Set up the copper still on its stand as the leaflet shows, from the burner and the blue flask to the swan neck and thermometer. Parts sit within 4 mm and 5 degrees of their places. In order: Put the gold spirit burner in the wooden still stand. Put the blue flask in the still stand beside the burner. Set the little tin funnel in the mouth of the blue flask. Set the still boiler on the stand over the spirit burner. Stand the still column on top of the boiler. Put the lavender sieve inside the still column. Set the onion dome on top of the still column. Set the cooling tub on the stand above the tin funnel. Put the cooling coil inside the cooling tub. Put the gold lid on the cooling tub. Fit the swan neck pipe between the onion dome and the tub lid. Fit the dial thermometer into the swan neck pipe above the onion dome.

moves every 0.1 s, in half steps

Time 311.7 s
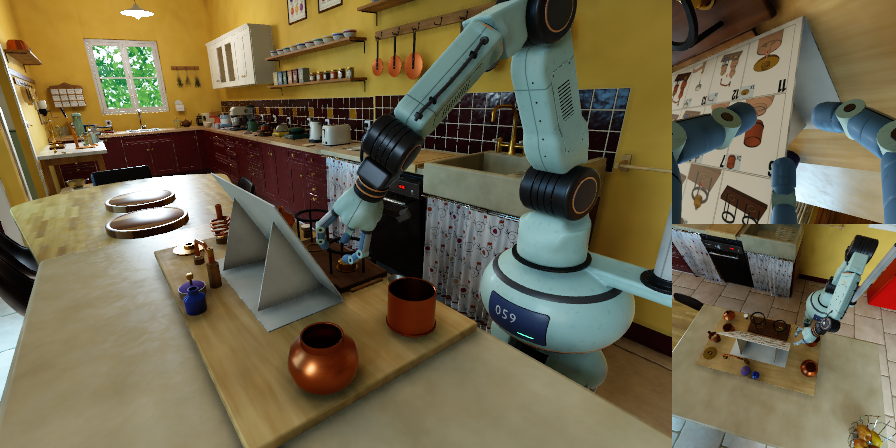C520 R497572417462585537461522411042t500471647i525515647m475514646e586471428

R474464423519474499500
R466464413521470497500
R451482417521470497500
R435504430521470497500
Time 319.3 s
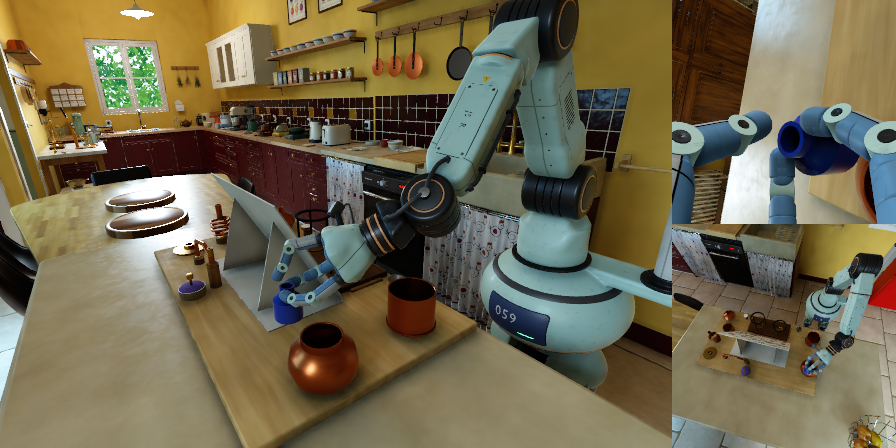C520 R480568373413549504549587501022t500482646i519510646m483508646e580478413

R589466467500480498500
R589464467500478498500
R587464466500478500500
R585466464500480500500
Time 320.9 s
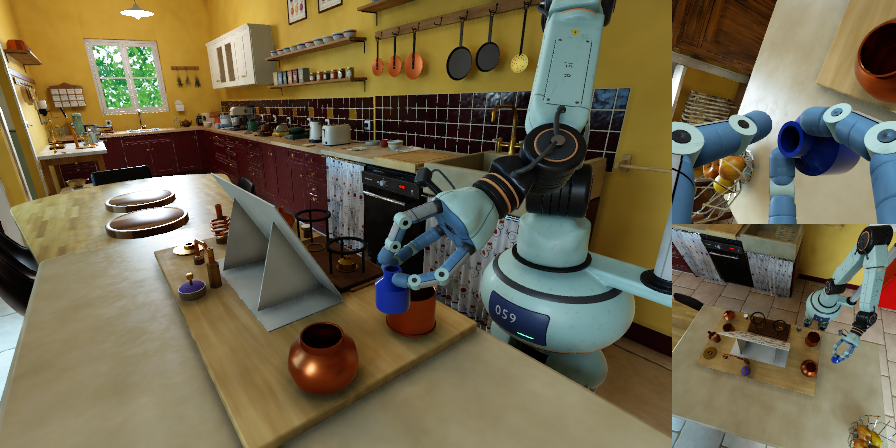C520 R517554358416549478547587516022t500482646i519510646m483508646e604465427

B499498500
B499496500
R500498502 B499495500
B498494500
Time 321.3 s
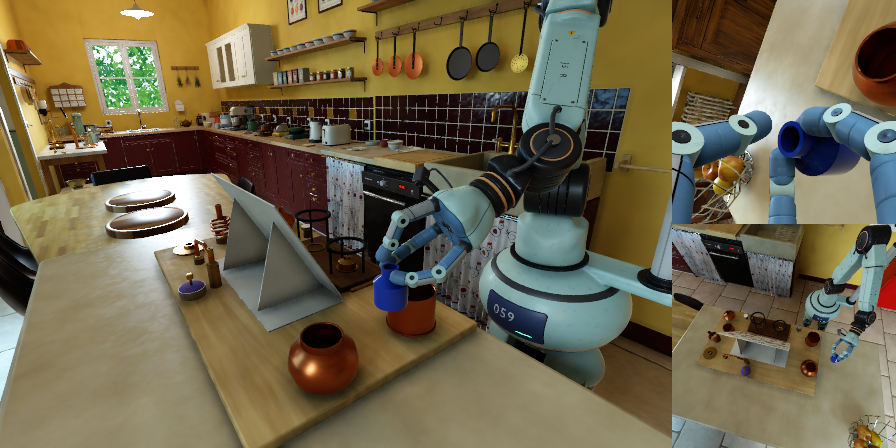C520 R516554359416549478547587516022t500482646i519510646m483508646e604465428

B498492500
B497491500
B497491500
B497491500
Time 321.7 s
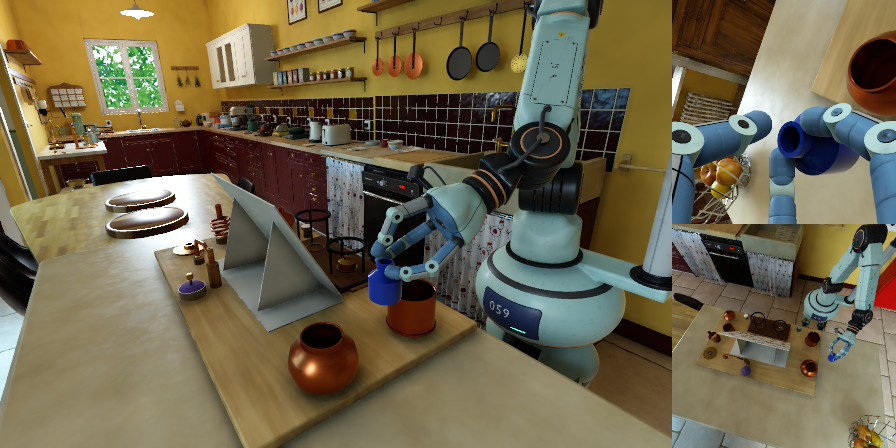C520 R515554363416549478547587516022t500482646i519510646m483508646e603465432

B497490500
B497490500
B498491500
B498491500
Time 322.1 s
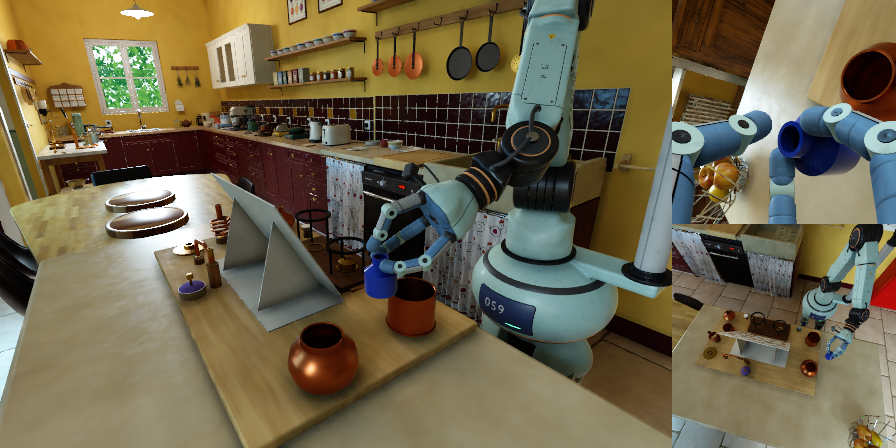C520 R514554367416549478547587516022t500482646i519510646m483508646e601465436

B498492500
B498493500
B498495500
B499496500
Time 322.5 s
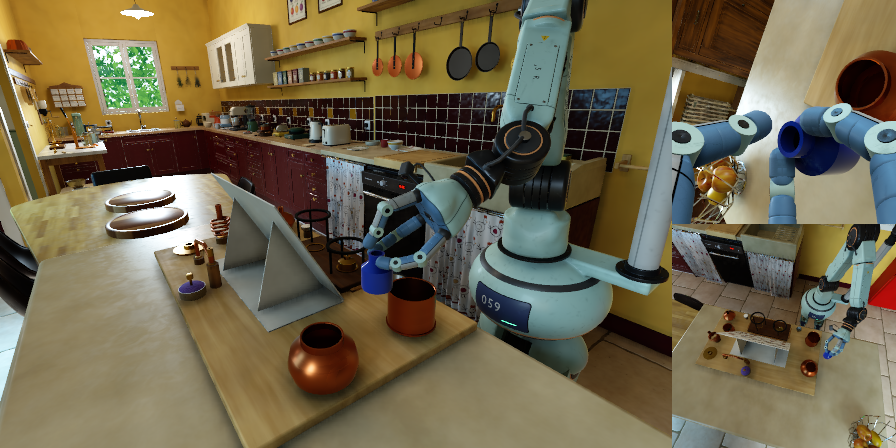C520 R513554370416549478547587516022t500482646i519510646m483508646e600465439

hold
hold
B499499500
B499497500
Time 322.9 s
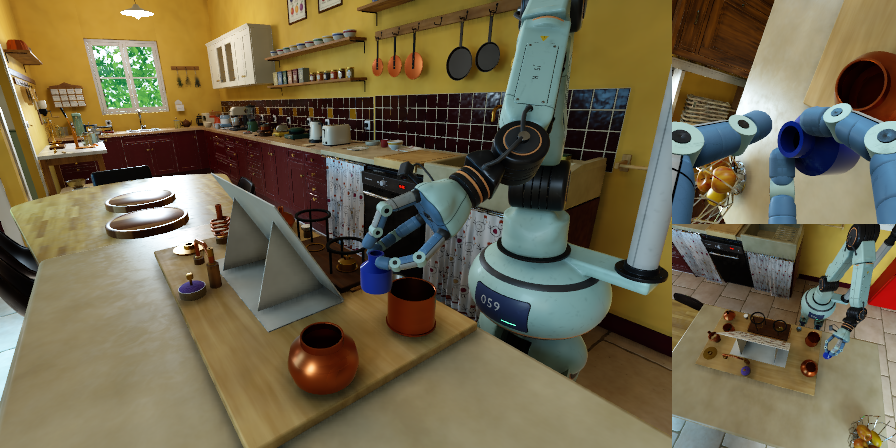C520 R513554370416549478547587516022t500482646i519510646m483508646e600465440

B499496500
B498495500
B498493500
B498492500
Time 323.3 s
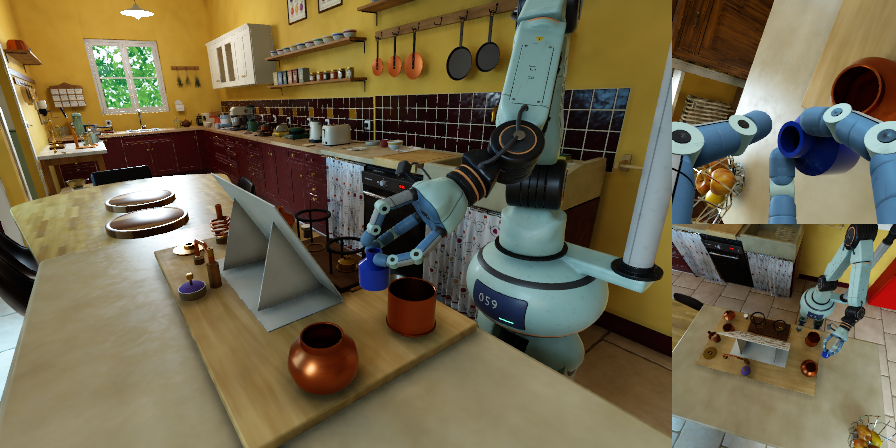C520 R512554373416549478547587516022t500482646i519510646m483508646e600465442

B498492500
R500500500 B497491500
B497490500
B497490500
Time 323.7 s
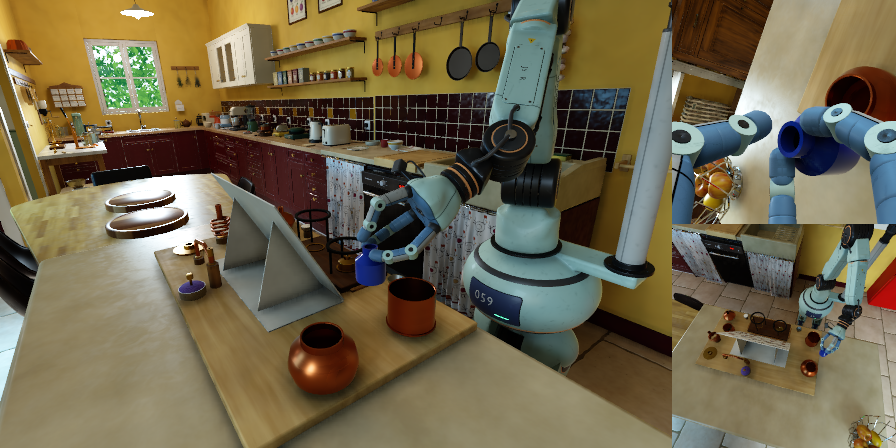C520 R511554377416549478547587516022t500482646i519510646m483508646e598465446

B497490500
B497491500
B498491500
B498492500
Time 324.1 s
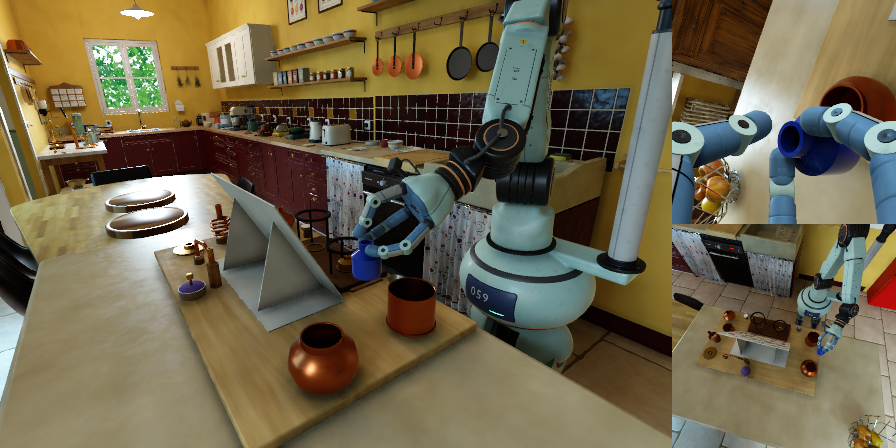C520 R510554381416549478547587516022t500482646i519510646m483508646e597465450

B498493500
B498495500
B499496500
hold
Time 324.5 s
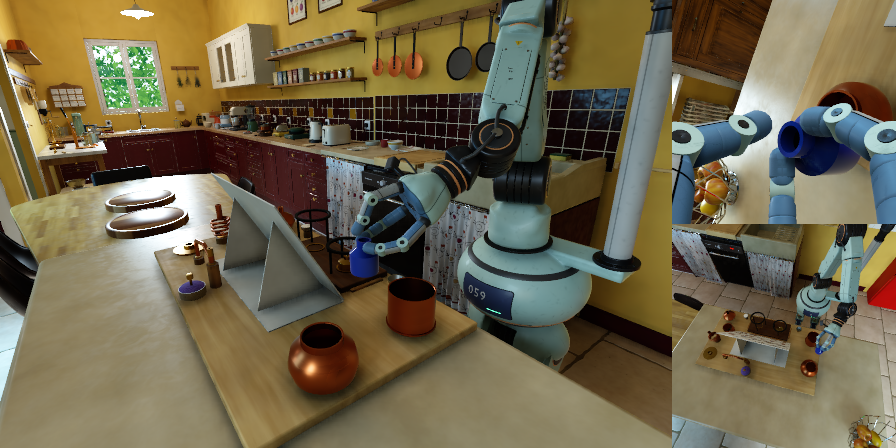C520 R509554383416549478547587516022t500482646i519510646m483508646e596465452

hold
B500499500
B499498500
B498496500
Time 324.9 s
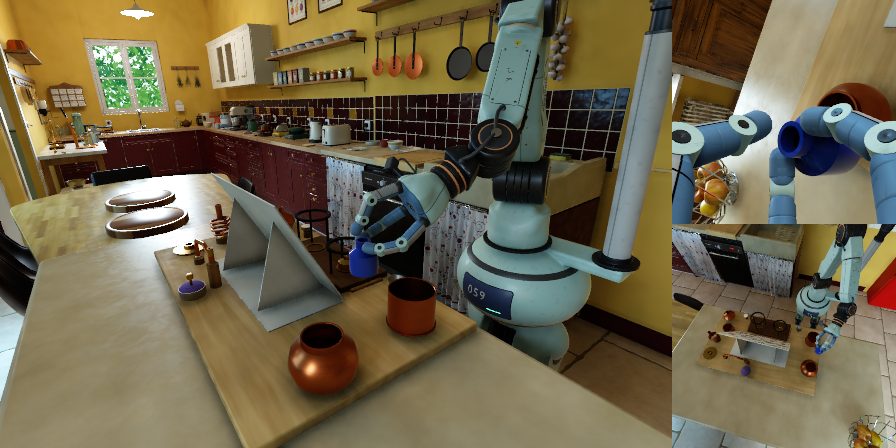C520 R509554384416549478547587516022t500482646i519510646m483508646e596465453

B498494500
B498493500
B498492500
B498491500
